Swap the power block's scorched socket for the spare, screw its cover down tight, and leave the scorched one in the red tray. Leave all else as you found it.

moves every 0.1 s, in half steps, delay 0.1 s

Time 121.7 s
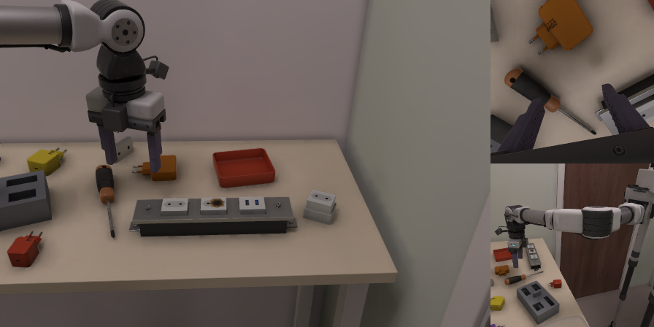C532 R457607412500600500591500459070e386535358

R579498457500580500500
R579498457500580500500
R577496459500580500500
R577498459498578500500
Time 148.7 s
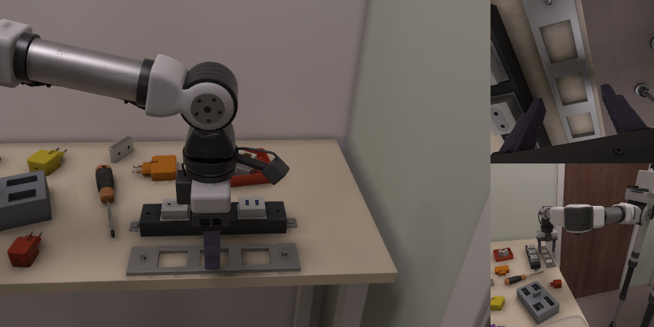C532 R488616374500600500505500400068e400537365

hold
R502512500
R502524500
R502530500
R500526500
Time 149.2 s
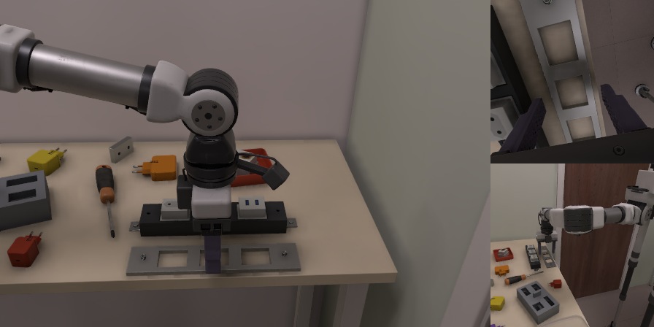C532 R488619374500600500505500400068e400539366

R500516500
hold
hold
R500500500502500498460
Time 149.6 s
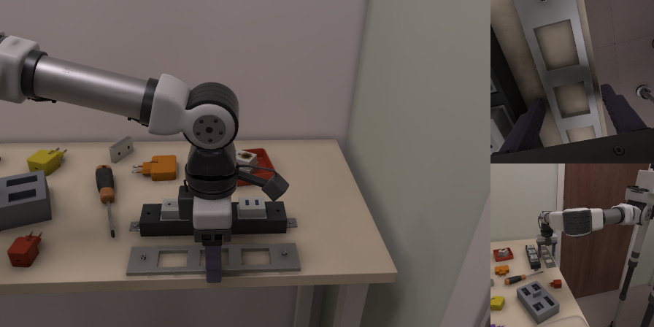C532 R488622374500600500505500400068e401540366

R500500500502500498460
R500500500500500500460
R500500500500500500460
R500500500500500500460
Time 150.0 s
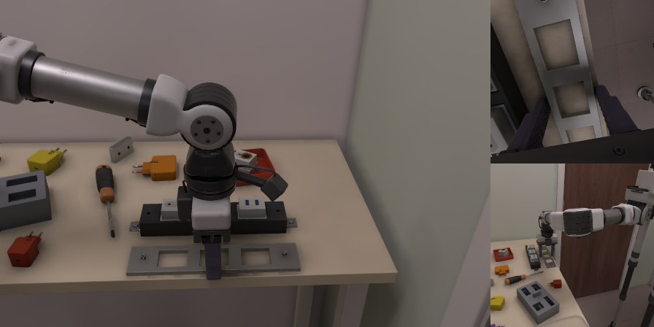C532 R488622374501600500505500400053e400540366

R500500500500500500490
R500500500500500500490
R500500500500500500490
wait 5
R500478500
R500454502
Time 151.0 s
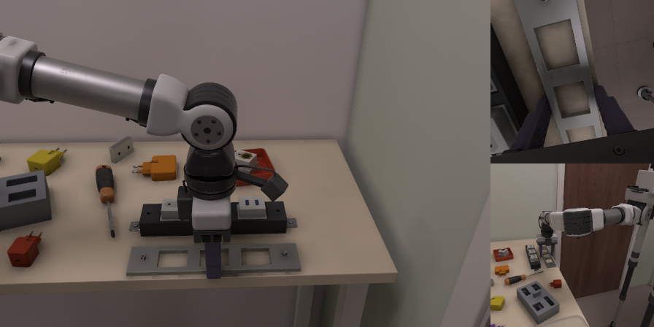C532 R488622374500600500505500400052e400540366

R499428518
R496420541
R494444575e502486500
R495482596e515504506
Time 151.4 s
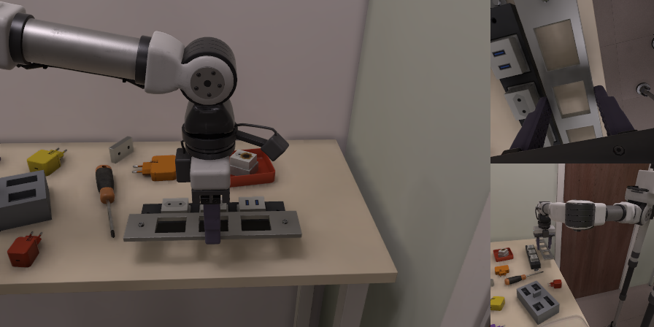C532 R488608380501600500505500400052e399533365

R497512581e517514508
R497520551
R497514521
R499504508
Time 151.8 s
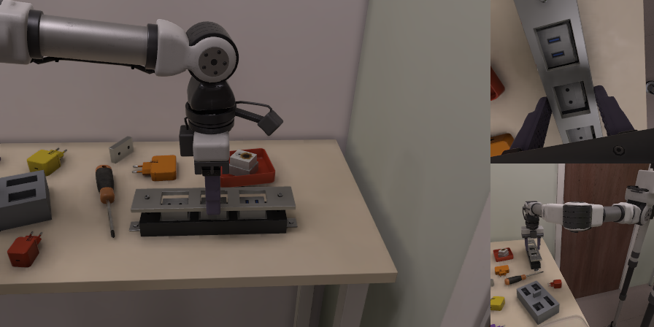C532 R487610395500600500505500400052e402535366

hold
hold
R500500498
R498502498498498500500
R498506498498498502500
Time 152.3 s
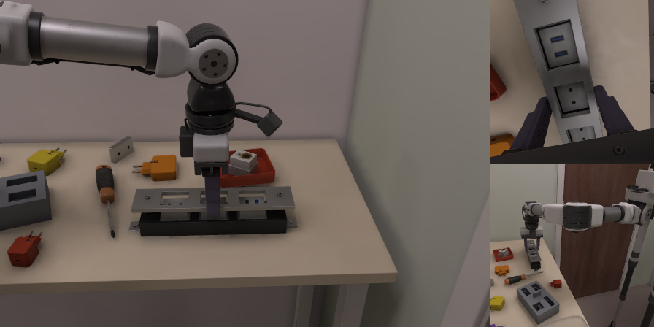C532 R487610395501600500505500400052e402536366

R498508500
R500510500
R500510500
R500512500
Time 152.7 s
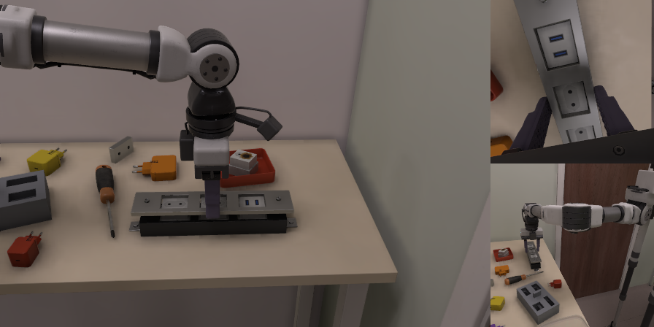C532 R487612395500600500506500400052e402537366

R500510500
R500510500
R500510500
R500510500
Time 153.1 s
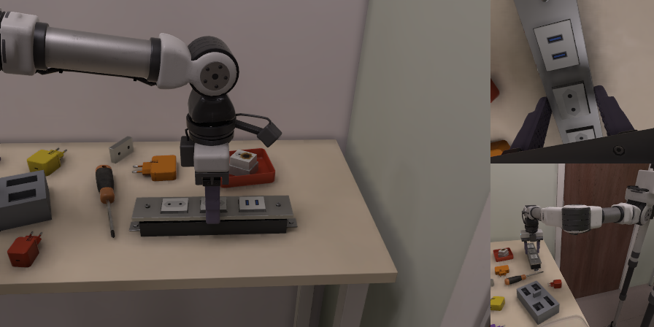C532 R487615395500600500506500400052e402538366

R498508500
R498510500
R498512500
R500500500500500500500
hold
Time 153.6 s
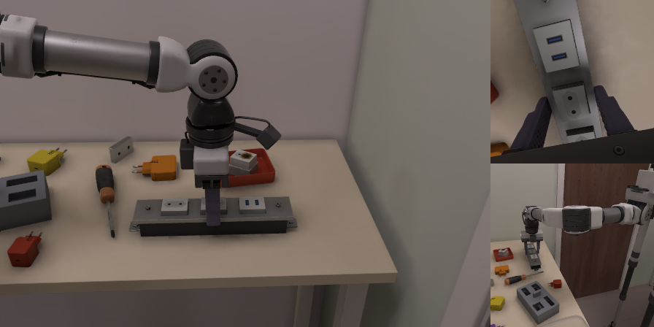C532 R487615395501600500506500400052e402538366

R500500500
hold
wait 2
R498502500498500502516
hold
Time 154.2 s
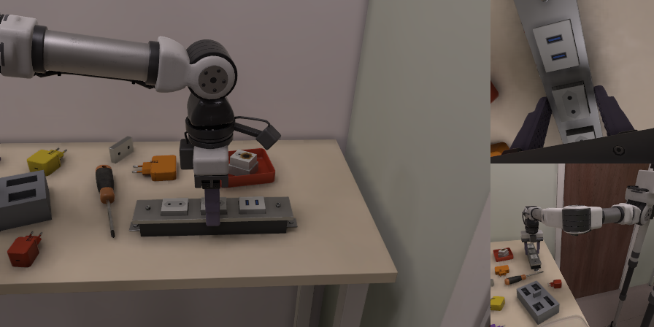C532 R487615395501600500506500400052e402538366

hold
hold
R500500500
hold
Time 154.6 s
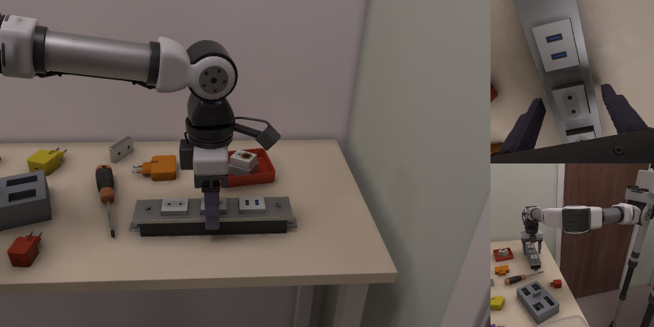C532 R487616395500600500506500400068e402538366

hold
hold
R498480500500498500500
R492458503500492500488
R474448514500472500500
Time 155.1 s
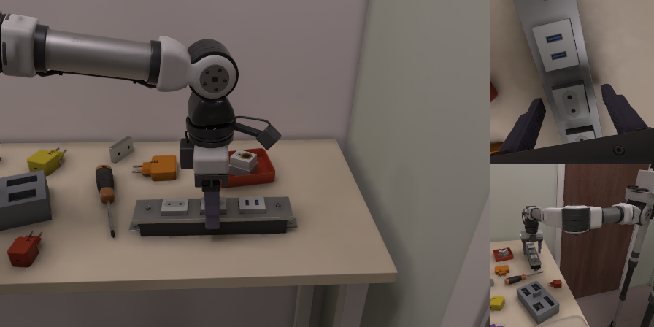C532 R487614395499600500506500400068e402538366

R451454525500450500500
R434470535500434500500
R429486540500428500500
R427496540498426500500
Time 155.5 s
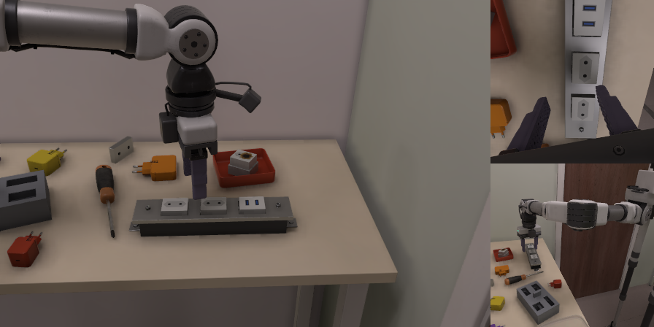C532 R478605400500600500537500407056e396532363

R427498540500426500500
R427498540500426500500
R429498540500426500500
R427498540500426500500
